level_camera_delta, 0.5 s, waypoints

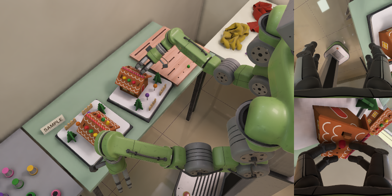R -46 986 845, -73 58 -36, -8 -60 -80, 27, tips 18 -22 130, 18 21 130, -18 20 130, -18 -20 130. L -112 964 315, 0 100 0, -43 0 90, 126, tips 18 74 147, 18 -74 147, -18 -74 147, -18 74 147. Base. Camera 1100, 0 83 56, 100 0 0

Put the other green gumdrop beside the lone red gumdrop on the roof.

R513493510503497500500t500500500i500500500m500501500r500499500 L500500500 B500500500
